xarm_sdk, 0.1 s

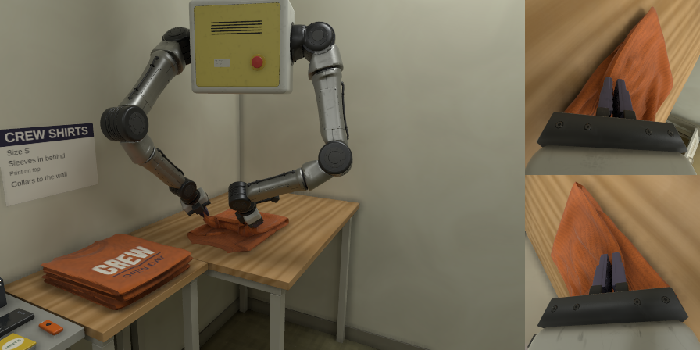R 25 -38 860, 67 -19 -72, -68 -54 -50, 5. L 90 186 860, 67 -19 -72, 30 -82 49, 6. Base. Camera -1186 -304 1302, 96 19 -21, 20 -98 1
right.set_servo_cartesian([24.7, -38.3, 859.9, -145.3, -29.4, -70.2])
right.set_gripper_position(45)
left.set_servo_cartesian([90.4, 186.3, 860.2, 145.9, -29.4, 38.4])
left.set_gripper_position(50)
base.move(0.0, 0.0, 0.0)

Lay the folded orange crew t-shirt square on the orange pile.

right.set_servo_cartesian([12.7, -34.4, 850.0, -144.1, -30.2, -70.9])
right.set_gripper_position(42)
left.set_servo_cartesian([78.0, 190.4, 849.9, 144.3, -30.3, 39.6])
left.set_gripper_position(45)
base.move(0.2, 0.0, 0.0)
